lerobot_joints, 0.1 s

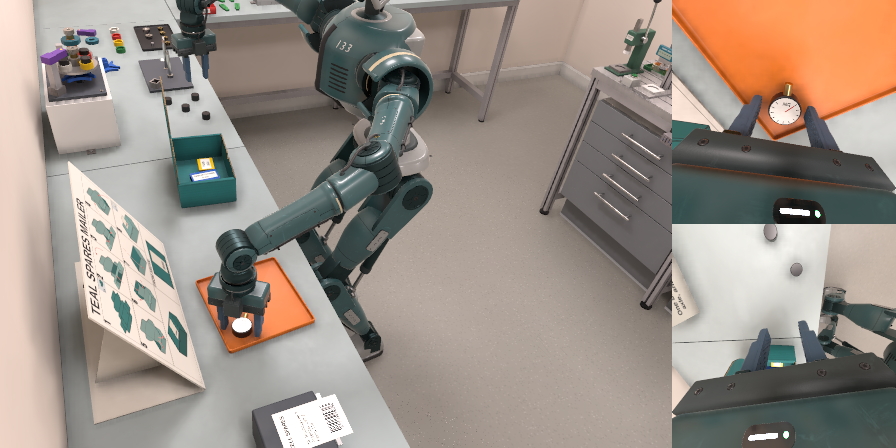R joints 112 56 -107 109 -78 88 -53, 433 -257 182, 0 0 -100, -97 -23 0, 40. L joints 92 60 -116 57 -75 70 -129, 495 539 17, -1 0 -100, -84 54 1, 60. Torso joints 354. Base. Camera 641 1271 915, -32 -70 -64, -93 35 8
{"right_j1.pos": 112.4, "right_j2.pos": 56.3, "right_j3.pos": -106.9, "right_j4.pos": 108.7, "right_j5.pos": -77.9, "right_j6.pos": 87.9, "right_j7.pos": -52.7, "right_grip.pos": 36, "left_j1.pos": 91.5, "left_j2.pos": 60.4, "left_j3.pos": -116.4, "left_j4.pos": 57.3, "left_j5.pos": -75.2, "left_j6.pos": 70.3, "left_j7.pos": -128.8, "left_grip.pos": 55, "t1.pos": 354.4, "forward.pos": 0.0, "left.pos": 0.0, "turn_left.pos": 0.0}

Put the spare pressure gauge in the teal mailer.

{"right_j1.pos": 112.4, "right_j2.pos": 56.3, "right_j3.pos": -106.9, "right_j4.pos": 108.7, "right_j5.pos": -77.9, "right_j6.pos": 87.9, "right_j7.pos": -52.7, "right_grip.pos": 36, "left_j1.pos": 91.5, "left_j2.pos": 60.4, "left_j3.pos": -116.4, "left_j4.pos": 57.2, "left_j5.pos": -75.2, "left_j6.pos": 70.3, "left_j7.pos": -128.8, "left_grip.pos": 28, "t1.pos": 354.4, "forward.pos": -0.1, "left.pos": 0.0, "turn_left.pos": 0.0}
